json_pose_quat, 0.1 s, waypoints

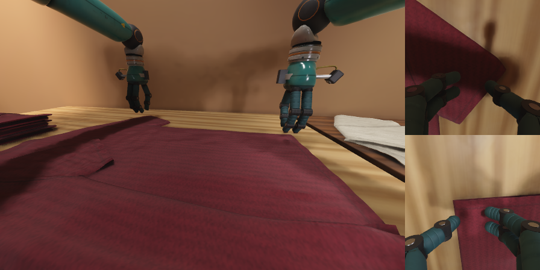R 580 -107 44, -3 0 -100, -100 -6 3, 34, tips 0 -26 145, 12 25 146, -12 25 147. L 646 394 52, -1 -1 -100, 100 7 -1, 34, tips 0 26 146, 12 -25 147, -12 -25 147. Base. Head 15 22. Camera 186 24 152, 90 24 -37, 26 -97 0
{"right": {"position": [0.580, -0.107, 0.044], "rotation": [0.012, 0.728, -0.686, -0.011], "gripper": 0.034, "thumb": [0.000, -0.026, 0.145], "index": [0.012, 0.025, 0.146], "middle": [-0.012, 0.025, 0.147]}, "left": {"position": [0.646, 0.394, 0.052], "rotation": [0.003, -0.682, -0.731, 0.007], "gripper": 0.034, "thumb": [0.000, 0.026, 0.146], "index": [0.012, -0.025, 0.147], "middle": [-0.012, -0.025, 0.147]}, "base": [0.000, 0.000, 0.000], "head": [0.262, 0.384]}

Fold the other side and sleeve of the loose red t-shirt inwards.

{"right": {"position": [0.579, -0.109, 0.043], "rotation": [0.014, 0.726, -0.688, -0.013], "thumb": [0.000, -0.027, 0.145]}, "left": {"position": [0.664, 0.400, 0.046], "rotation": [0.005, -0.682, -0.732, 0.008], "middle": [-0.012, -0.026, 0.146]}, "base": [0.000, -0.001, 0.000], "head": [0.271, 0.378]}
